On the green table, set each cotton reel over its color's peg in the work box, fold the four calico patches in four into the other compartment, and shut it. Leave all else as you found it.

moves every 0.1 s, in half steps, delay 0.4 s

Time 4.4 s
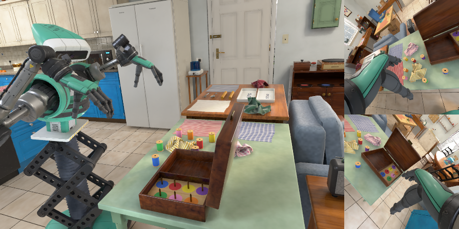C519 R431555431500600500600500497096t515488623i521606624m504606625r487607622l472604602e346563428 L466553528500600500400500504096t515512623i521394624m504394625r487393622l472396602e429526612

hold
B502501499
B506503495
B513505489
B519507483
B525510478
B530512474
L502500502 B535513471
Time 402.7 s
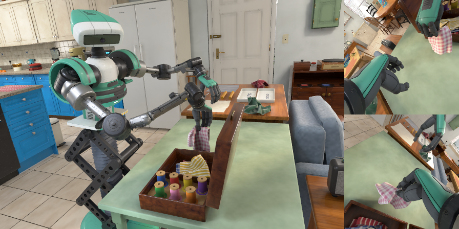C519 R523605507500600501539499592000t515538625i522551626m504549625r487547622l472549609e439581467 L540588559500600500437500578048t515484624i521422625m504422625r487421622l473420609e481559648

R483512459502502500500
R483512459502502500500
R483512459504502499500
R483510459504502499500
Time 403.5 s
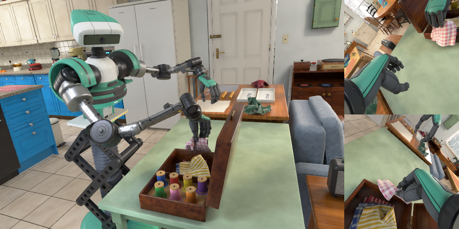C519 R517610489502600505542495591000t515538625i522551626m504549625r487547622l472549609e430584459 L540588559500600500437500578048t515484624i521422625m504422625r487421622l473420609e480559648

R483512459504502499500
R483514459503500497500
R483514461505498497500
R483516461505500497500
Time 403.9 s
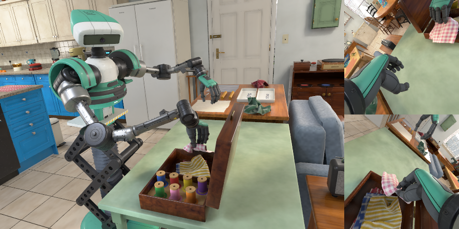C519 R514613481503600508542492590000t515538625i522551626m504549625r487547622l472549609e425585456 L540588559500600500437500578048t515484624i521422625m504422625r487421622l473420609e480559648

R483516461504500499500
R483516461504500499500
R483516461504500499500
R484518464504500499500
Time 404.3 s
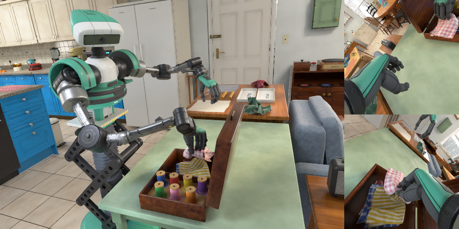C519 R510616472505599511542488590000t515538625i522551626m504549625r487547622l472549609e421586453 L540588559500600500437500578048t515484624i521422625m504422625r487421622l473420609e480559648

R487516468503500497500
R491512475
R492508483
R496504491
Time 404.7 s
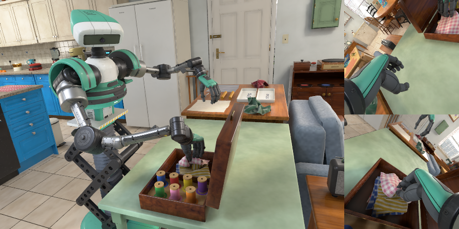C519 R507619464506599514542485589000t515538625i522551626m504549625r487547622l472549609e417586451 L540588559500600500437500578048t515484624i521422625m504422625r487421622l473420609e480559648

hold
R500498500
hold
hold
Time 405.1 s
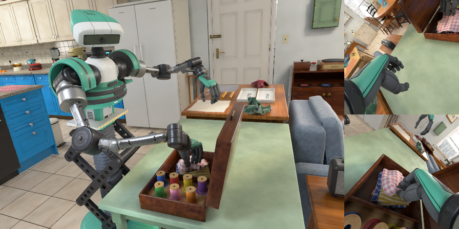C519 R505622459508599515542483589000t515538625i522551626m504549625r487547622l472549609e416586450 L540588559500600500437500578048t515484624i521422625m504422625r487421622l473420609e480559648

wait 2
R502488508
R505474513497500503500
R507460521493500504500
R507452525491502504500
R506448527491504504500
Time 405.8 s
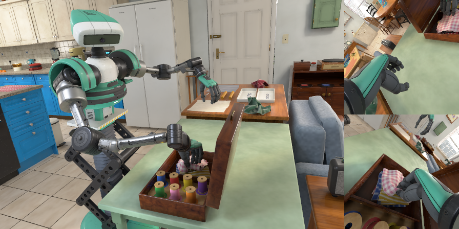C519 R505622459507599515542483589000t515538625i522551626m504549625r487547622l472549609e416586450 L540588559500600500437500578048t515484624i521422625m504422625r487421622l473420609e481559648

R505446525491506506500
R503444524493510506500
R501444522495514503500
R496446521493518504500
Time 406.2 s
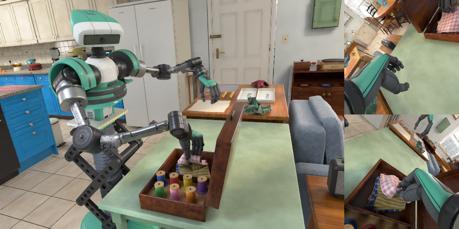C519 R507613464505599510543489589000t515538625i522551626m504549625r487547622l472549609e417584449 L540588559500600500437500578048t515484624i521422625m504422625r487421622l473420609e481559648

R494448522493520506500
R490458519495524505500
R485468515497526505500
R480478512499528506500
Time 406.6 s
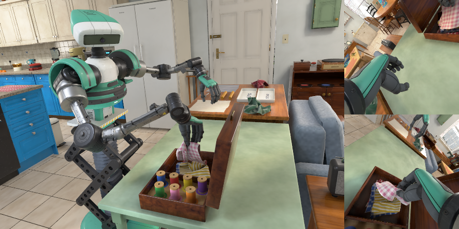C519 R507602468503600504551495586000t515538625i522551626m504549625r487547622l472549609e419582448 L540588559500600500437500578048t515484624i521422625m504422625r487421622l473420609e481559648

R480484510499528506500
R478488511499528506500
R477492509499528506500
R477496507499528506500
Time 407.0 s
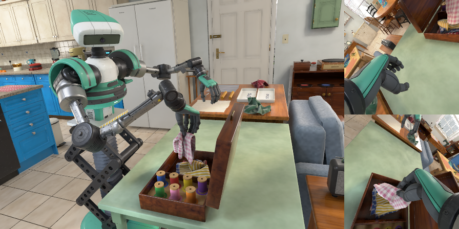C519 R504594472499600500565500576000t515538625i522551626m504549625r487547622l472549609e418581447 L540588559500600500437500578048t515484624i521422625m504422625r487421622l473420609e481559648

R477496507499526506500
R475496507499526506500
R475496507499528506500
R475498507499528506500
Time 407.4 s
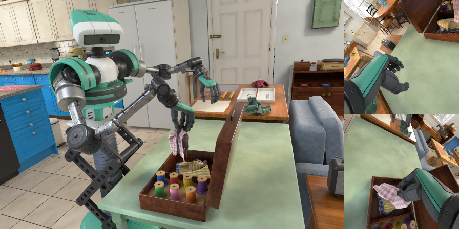C519 R499591474494600501579504561000t515538625i522551626m504549625r487547622l472549609e414582446 L540588559500600500437500578048t515484624i521422625m504422625r487421622l473420609e481559648

R475498505499528506500
R475498505499528506500
R475498507499526506500
R475498507499526506500
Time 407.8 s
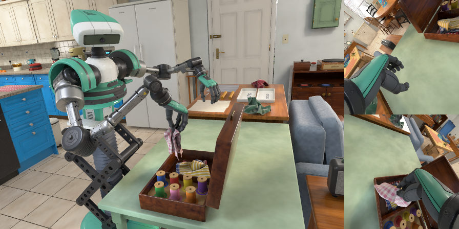C519 R494591476490600502590508544000t515538625i522551626m504549625r487547622l472549609e410583445 L540588559500600500437500578048t515484624i521422625m504422625r487421622l473420609e481559648

R475498507499528506500
R475498507499528506500
R475500507497528507500
R473502506497526507500
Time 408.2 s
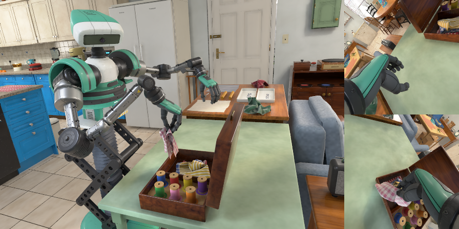C519 R489590477486599504596512525000t515538625i522551626m504549625r487547622l472549609e406584444 L540588559500600500437500578048t515484624i521422625m504422625r487421622l473420609e481559648

R473502506497526507500e489490488
R473504508498526509500e490478480
R473504508498528509500e491472477
R471506508498528509500e492474479
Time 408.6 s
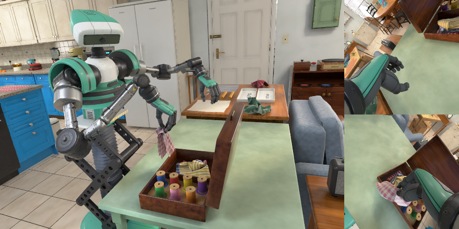C519 R483590478483598506598517505000t515538625i522551626m504549625r487547622l472549609e404585444 L540588559500600500437500578048t515484624i521422625m504422625r487421622l473420609e481559648

R471506506496526509500e493474479
R475506505495524507500e498474482
R478504505497522507500e499476484
R482504504499516506500e499480488
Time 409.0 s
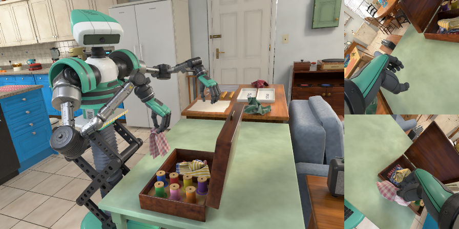C519 R477591480479597508596522485000t515538625i522551626m504549625r487547622l472549609e402581441 L540588559500600500437500578048t515484624i521422625m504422625r487421622l473420609e480559648

R487502505499510504500e500484492
R493500504498506502500e501492496
hold
hold
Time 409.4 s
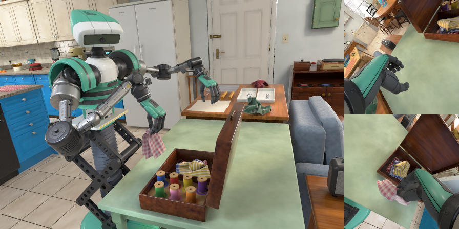C519 R472593481475596510591526469000t515538625i522551626m504549625r487547622l472549609e401576437 L540588559500600500437500578048t515484624i521422625m504422625r487421622l473420609e481559648

R500500500
hold
hold
hold
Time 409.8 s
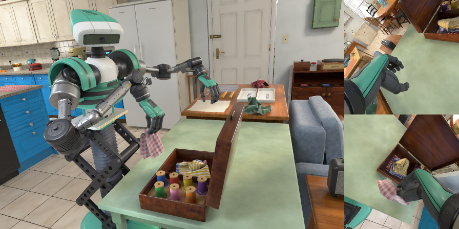C519 R471593482474596510590528465000t515538625i522551626m504549625r487547622l472549609e401574436 L540588559500600500437500578048t515484624i521422625m504422625r487421622l473420609e480559648

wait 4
R494498491 L494502483t500494500i500505500m500505500r500505500l500506500
R490498484502498500500e474478483 L488506464500498500500
R484498475502494500500e460462474 L480510443500496500500t500495500i500505500m500505500r500505500l500505500
R481498467502492500500e451460473 L475510430500494500500i500501500m500501500r500503500
R478498466502494500500 L473512422500494500500t500494499i500503499m500502499
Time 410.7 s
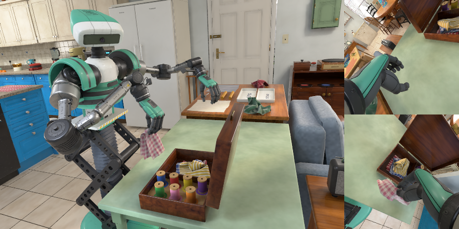C519 R471593482474596510590528465000t515538625i522551626m504549625r487547622l472549609e401574436 L540588559500600500437500578048t515484624i521422625m504422625r487421622l473420609e480559648

R478498466502494500500 L473514422t500501500i500501500m500501500
R480498465502492498500 L474514424500496500500t500497500i500503500m500502500
R480498465502492498500 L474514426500494500500t500502501i500500501
R478498466502494500500 L476512423500494500500
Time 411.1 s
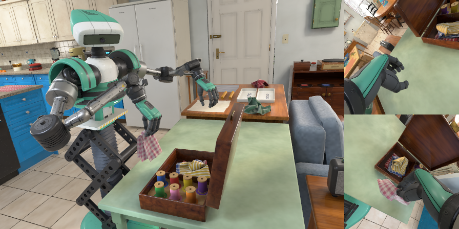C519 R467593476474596510591528469000t515538625i522551626m504549625r487547622l472549609e394568431 L536591547500600500435500576036t515478624i521427625m504427625r487427622l473426609e484562641

R478500466502494500500 L474514424500494500500i500499500
R480500465504494499500 L474514424500494500500m500499500
R480498465502492500500 L476514423500494498500
R481496467502492500500 L476516423500494498500
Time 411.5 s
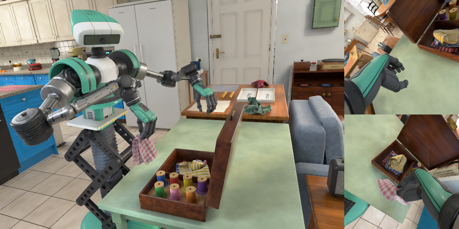C519 R463592469474596510593527474000t515538625i522551626m504549625r487547622l472549609e382560428 L530593531500600500432500574033t515477624i521429626m504429625r487428622l473426609e489568629

R479498468502492500500 L474518424500494500500e504506434
R479498468502492500500 L474518426498494500500
R478498466502492498500 L474516426500492498500
R480498465502494498500 L474518426500492500500
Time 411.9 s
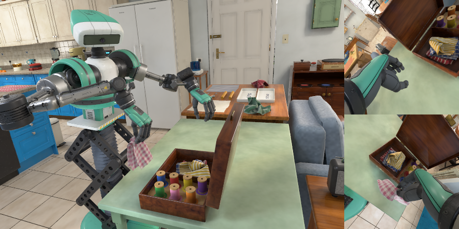C519 R459592462474596510594527480000t515538625i522551626m504549625r487547622l472549609e371546427 L525596514500600500429500571035t515478625i521429625m504428625r487428622l473426609e492571614

R480498465502494498500 L476518423500494500500
R481498467503492497500 L476522425500494498500
R478498466503490497500 L476526427500494498500
R478500466502490498500 L477534431498494500500
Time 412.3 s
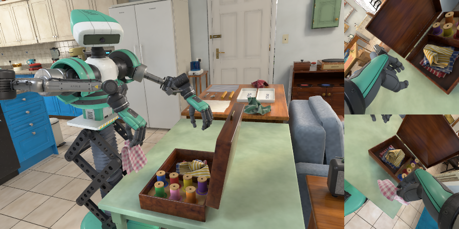C519 R455592455474596509595527485000t515538625i522551626m504549625r487547622l472549609e364525430 L520600498500600500426500567035t515478625i521429625m504428625r487428622l473426609e492573599

R479500468502492498500 L478540435498494500500
R481500469502492498500 L482542443500494498500e478500445
R482500473500492498500 L483538448500494498500
R486500481500494498500 L487530460
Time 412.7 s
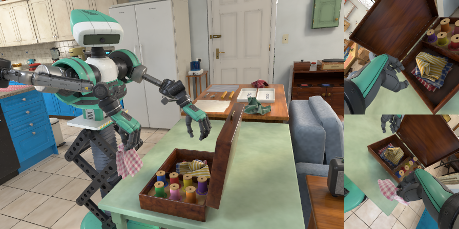C519 R450592447476597510596525491000t515538625i522551626m504549625r487547622l472549609e359515435 L515605482500600501423500564035t515478625i521429625m504428625r487428622l473426609e490573584

R491498486500496498500 L490522473498496500500e491494475
L495512487e499492488
R500498498500498500500
hold
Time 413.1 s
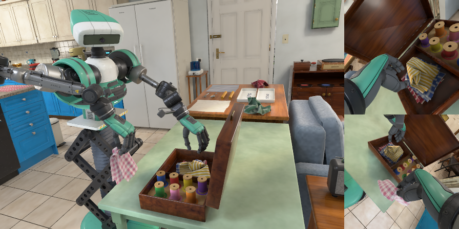C519 R447592441477597509597523497000t515538625i522551626m504549625r487547622l472549609e355512438 L511614470500600501420500560035t515478625i521429625m504428625r487428622l473426609e485574572

hold
hold
hold
hold
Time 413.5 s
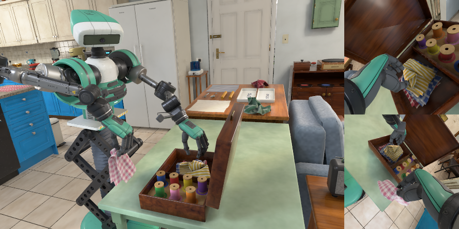C519 R446592439478597508597522499000t515538625i522551626m504549625r487547622l472549609e354512439 L510616468500600500419500559035t515478625i521429625m504428625r487428622l473426609e484573568

hold
hold
L500506498501500496500
L499512496503500493500e500490492
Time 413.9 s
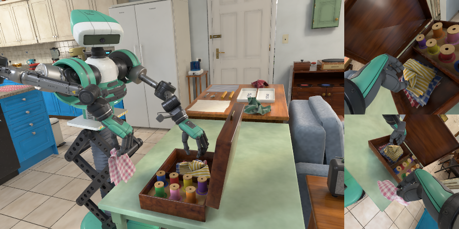C519 R446592439478597508597523499000t515538625i522551626m504549625r487547622l472549609e354512439 L510616468500600500419500559035t515478625i521429625m504428625r487428622l473426609e484573569

L496520493504498491500e501482487
L496522491505498487500e500480482
L496528491505498487500e495486478
L498526490505498487500e492492479
L498528492504498489500e488500482
L497528495502498491500
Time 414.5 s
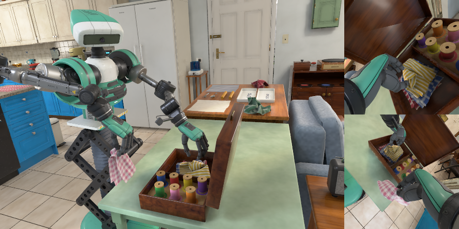C519 R446592439478597508597523499000t515538625i522551626m504549625r487547622l472549609e354512439 L510619467504600502419503559035t515478625i521429625m504428625r487428622l473426609e484571567

L498526498501500496500
L498524500
L500518502
L500512500
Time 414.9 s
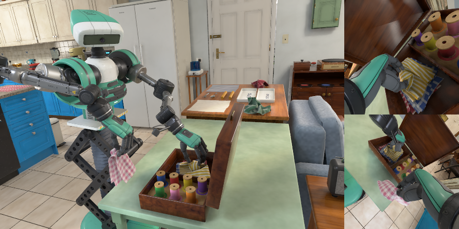C519 R446592439478597508597523499000t515538625i522551626m504549625r487547622l472549609e354512439 L510625465513599506419508558035t515478625i521429625m504428625r487428622l473426609e482569563

L500506500
hold
hold
hold
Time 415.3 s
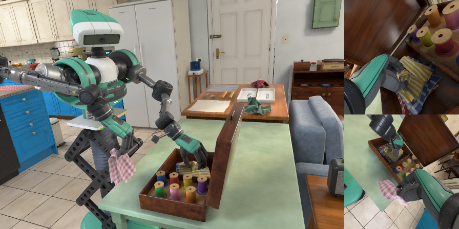C519 R446592439478597508597523499000t515538625i522551626m504549625r487547622l472549609e354512439 L510630465515599506419509558035t515478625i521429625m504428625r487428622l473426609e480571562

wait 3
L500502500501500504500t500496500i500503500m500502500r500503500l500503500
L500502500499500506500t500494500i500505500m500505500r500506500l500505500
L500504500499500506500t500494500i500505500l500505500
L500504502499500506500t500494500i500505500m500504500r500506500l500505500
L500502502499500506500t500495500i500505500m500504500r500506500l500505500
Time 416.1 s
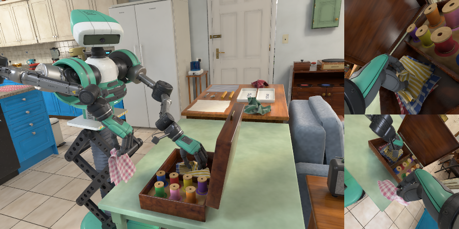C519 R446592439478597508597523499000t515538625i522551626m504549625r487547622l472549609e354512439 L510630465515599506419509558035t515478625i521429625m504428625r487428622l473426609e480571562

L500502502497500507500t500495500i500505500m500504500r500506500l500504500
L500502500499500504500t500495500i500506500m500504500r500506500l500505500
Lt500495500i500506500m500505500r500506500l500504500
Lt500495500i500506500r500506499l500504500
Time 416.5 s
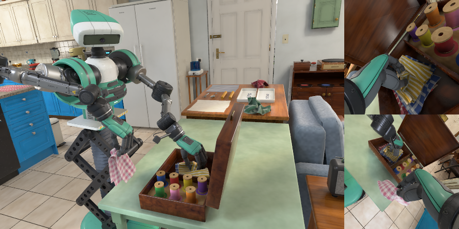C519 R446592439478597508597523499000t515538625i522551626m504549625r487547622l472549609e354512439 L510631465511599506419506558023t515471625i521434625m504433625r487434622l473432609e480572562

Lt500494499i500506499m500505500r500506499l500504500
Lt500494499i500506499m500505500r500506500l500504500
Lt500495500i500506500m500505500r500505500l500504500
Lt500496500m500505500r500505500l500504500
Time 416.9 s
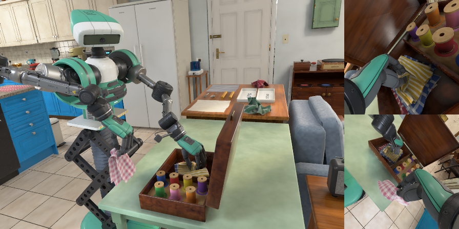C519 R446592439478597508597523499000t515538625i522551626m504549625r487547622l472549609e354512439 L510632465508600505419503558010t515465625i521441626m504439625r487442622l473438609e480572562

Lt500494500i500507499m500505500l500505500
Lt500492499m500506500l500505500
Lt500497499i500504499m500506500l500505500
Lt501493498i499505498m500504499
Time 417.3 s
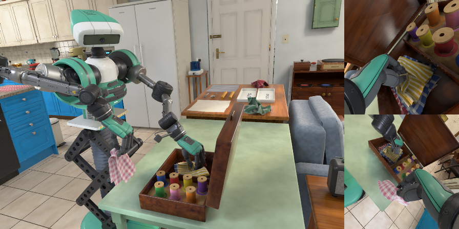C519 R446592439478597508597523499000t515538625i522551626m504549625r487547622l472549609e354512439 L510632465508600505419504558000t515460625i521446626m504444625r487449622l473443609e480572562

Lt501487496i499509497m500504497
Lt501481494i499510496m500505497
Lt502481494
hold
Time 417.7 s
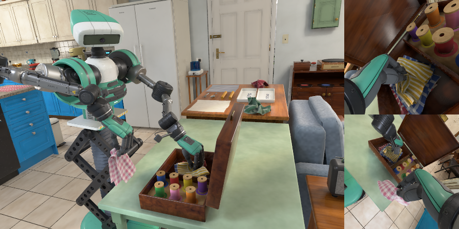C519 R446592439478597508597523499000t515538625i522551626m504549625r487547622l472549609e354512439 L510632465508600505419504558000t515461626i522447626m504449627r487452622l473449609e480572562

Lm501504498
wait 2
L502492502502500500500
L505482503503500497500
L505476505503500497500
L507476505503500497500
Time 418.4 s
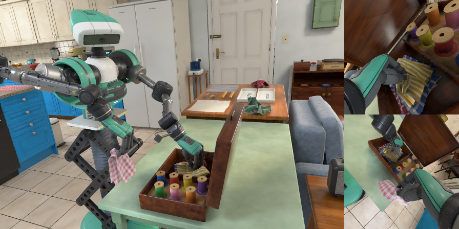C519 R446592439478597508597523499000t515538625i522551626m504549625r487547622l472549609e354512439 L510632465508600505419504558000t515460626i523447626m504450626r487452622l473451609e480572562

L507478505503500497500e510482498
L505480503503500497500e510478498
L502486502e508486498
Le502494500
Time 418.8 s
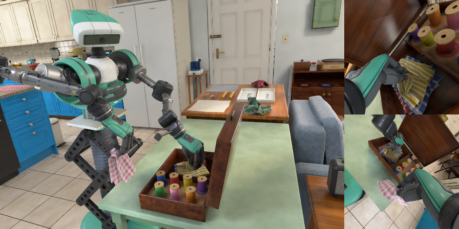C519 R446592439478597508597523499000t515538625i522551626m504549625r487547622l472549609e354512439 L511629466509599507419504558000t515460626i523447626m504450626r487452622l473451609e481571562

hold
hold
hold
hold
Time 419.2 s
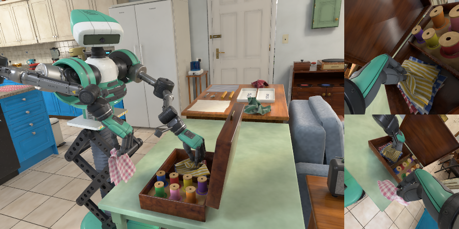C519 R446592439478597508597523499000t515538625i522551626m504549625r487547622l472549609e354512439 L512625466511599509419504558000t515460626i523447626m504450626r487452622l473451609e483567562

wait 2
L503498505500498498500
L508496509500496498500
L515492511497492497500
L517490513497492495500
L517490515497492495500
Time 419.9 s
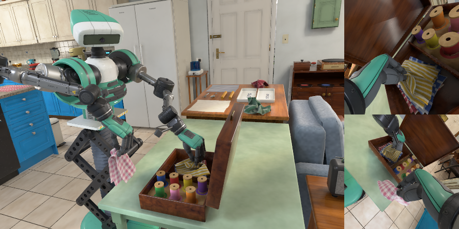C519 R446592439478597508597523499000t515538625i522551626m504549625r487547622l472549609e354512439 L512625466511599509419504558000t515460626i523447626m504450626r487452622l473451609e483567562

L517494515497490495500
L519496514497490495500
L519500514498490492500
L517504515498488492500
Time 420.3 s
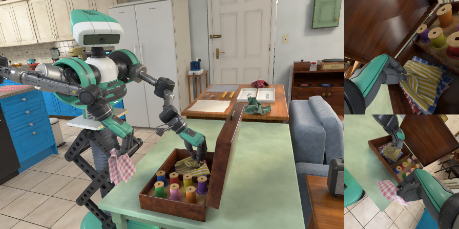C519 R446592439478597508597523499000t515538625i522551626m504549625r487547622l472549609e354512439 L514624468513599508416507554000t515460626i523447626m504450626r487452622l473451609e484567564

L517508513498488492500
L517510513498490492500
L515512513500490492500
L515512511500490492500
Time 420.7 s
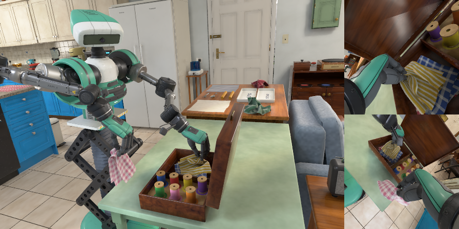C519 R446592439478597508597523499000t515538625i522551626m504549625r487547622l472549609e354512439 L518623471517598507413511548000t515460626i523447626m504450626r487452622l473451609e485567566

L512510510499492494500
L510508508499494494500
L508506507499494496500
hold
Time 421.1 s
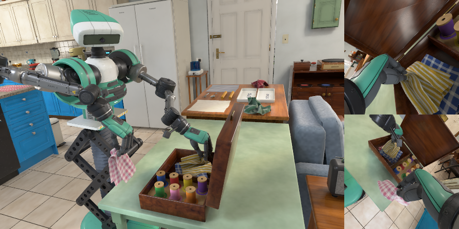C519 R446592439478597508597523499000t515538625i522551626m504549625r487547622l472549609e354512439 L522625474522597508410517541000t515460626i523447626m504450626r487452622l473451609e484569566

hold
hold
hold
hold
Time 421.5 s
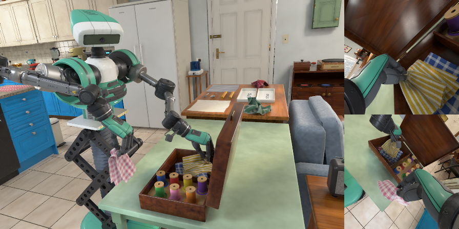C519 R446592439478597508597523499000t515538625i522551626m504549625r487547622l472549609e354512439 L525627476525596508409521536000t515460626i523447626m504450626r487452622l473451609e484570566

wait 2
R504498509502498500500 L496482499498502502500
R508498519502494500500 L491464498497504507500
R514498528502492500500 L487444499496508511500e522478518
R520496535502490500500 L483434497495510515500e525474521
R522496536502488498500 L483428497495510515500e523474522
R520498537502488498500 L482426500495510515500e521476520
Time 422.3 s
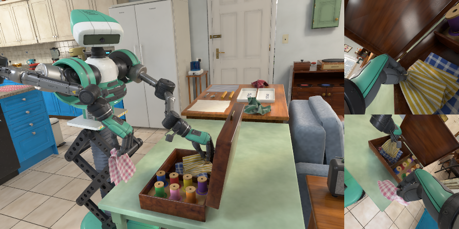C519 R446592440478597509597523499000t515538625i522551626m504549625r487547622l472549609e354512438 L524626476525597508409520536000t515460626i523447626m504450626r487452622l473451609e484569566

R520498537502488498500 L485424505497512513500e521474522
R520496539502488498500 L488426511499512513500
R520498539501488496500 L493426516498514511500
R520498539503488495500 L496428521498514511500
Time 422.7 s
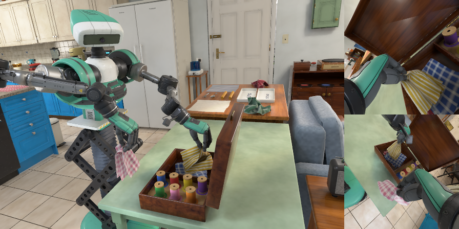C519 R450591447478597508597522507000t515538625i522551626m504549625r487547622l472549609e356516436 L521613475516599504410513541000t515460626i523447626m504450626r487452622l473451609e489565570

R520498537501488496500 L498430527500514508500
R518498537501488496500 L498432531502516508500
R518498539501488496500 L504440540502518508500
R520498539501488496500 L511450551499520506500e520482555
